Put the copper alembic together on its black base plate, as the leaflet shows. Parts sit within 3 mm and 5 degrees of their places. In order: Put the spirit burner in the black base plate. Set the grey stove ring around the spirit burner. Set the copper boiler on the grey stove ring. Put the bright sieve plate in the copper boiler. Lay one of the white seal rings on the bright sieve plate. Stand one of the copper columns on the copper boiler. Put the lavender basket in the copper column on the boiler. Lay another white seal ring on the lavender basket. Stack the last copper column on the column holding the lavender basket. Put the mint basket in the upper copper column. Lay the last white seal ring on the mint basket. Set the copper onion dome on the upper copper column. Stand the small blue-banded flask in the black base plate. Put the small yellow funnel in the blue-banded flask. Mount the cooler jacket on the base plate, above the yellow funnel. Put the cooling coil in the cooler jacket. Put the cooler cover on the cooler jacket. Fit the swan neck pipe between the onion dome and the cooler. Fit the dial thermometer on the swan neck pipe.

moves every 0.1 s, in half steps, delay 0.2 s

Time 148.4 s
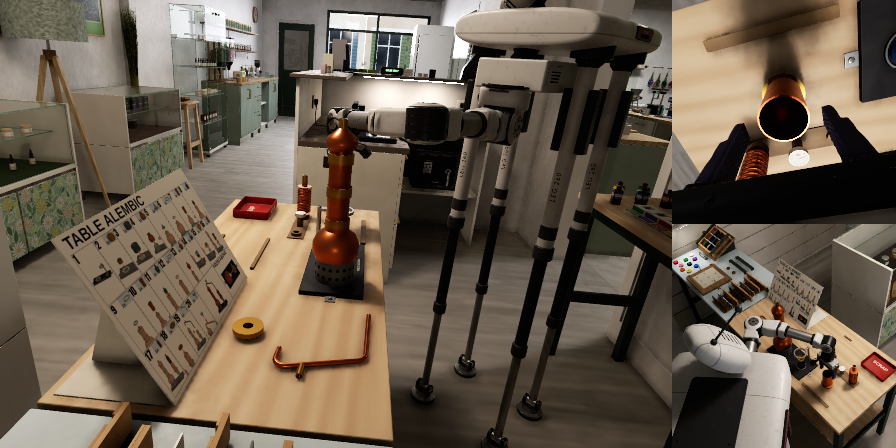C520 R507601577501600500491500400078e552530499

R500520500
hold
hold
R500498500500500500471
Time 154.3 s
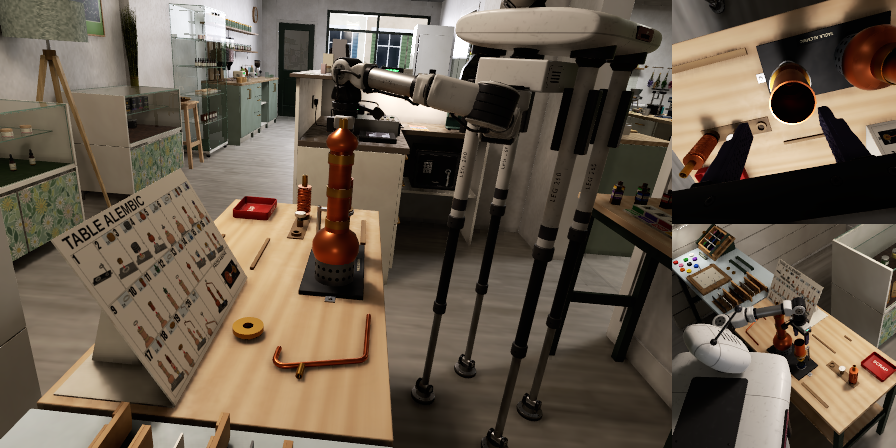C520 R506561537501600500491500400056e578514483

R451520610
R454522610
R454524610
R454524610
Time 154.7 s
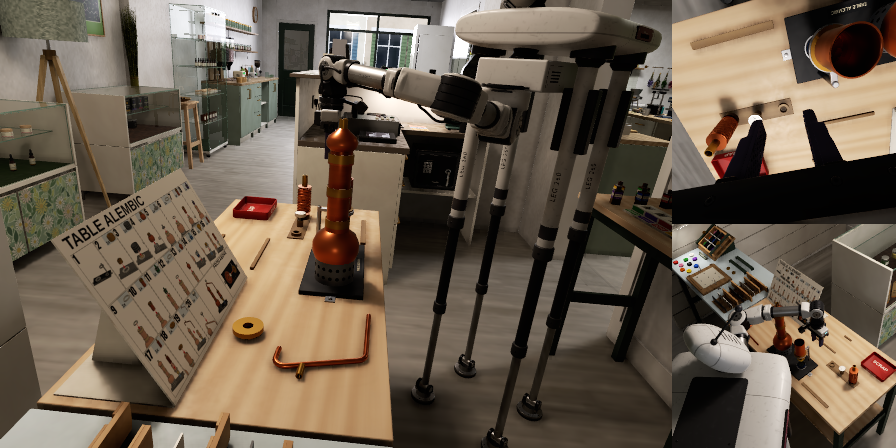C520 R497564559501600499491500400040e560513495

R454524610
R454522610
R454526607
R459540599
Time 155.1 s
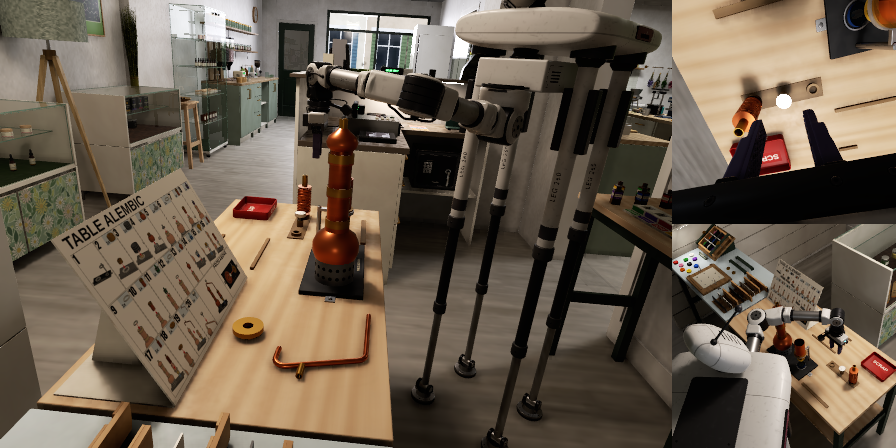C520 R488568581501600499491499400040e545515511

R464554586
R476560555
R489552525
R498534504
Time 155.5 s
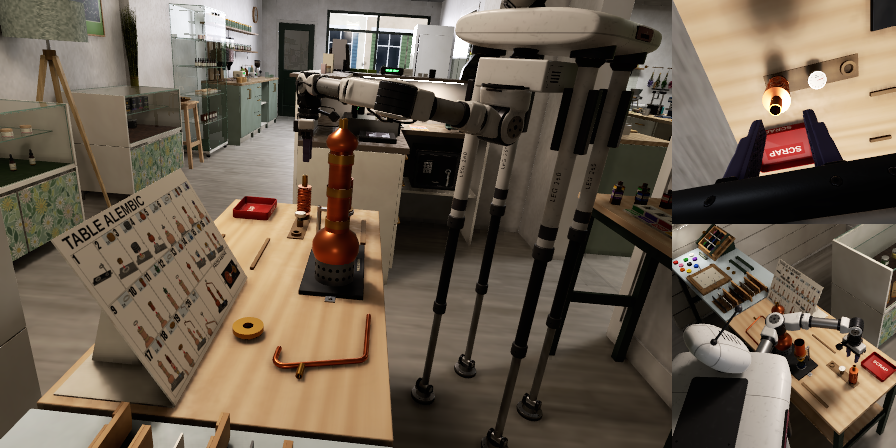C520 R481578599501600499491499400040e535520526

hold
hold
hold
R500512500
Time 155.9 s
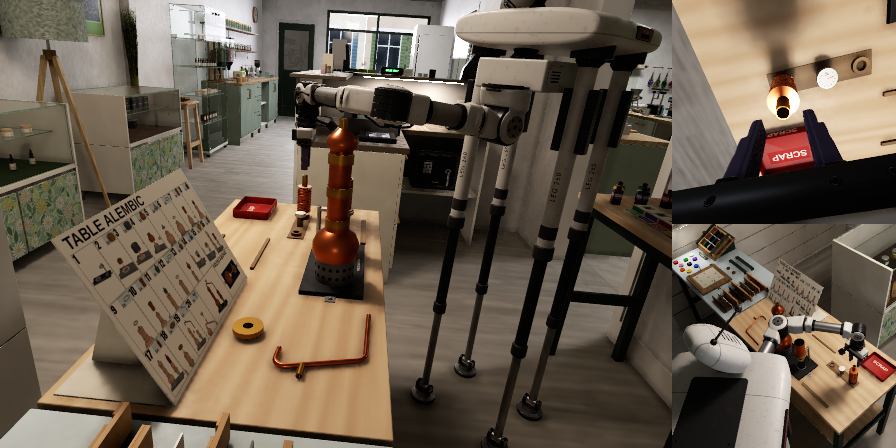C520 R481582599500600500491500400040e535522526

R498526501
R500540500
R500544500
R500540500
R501532502
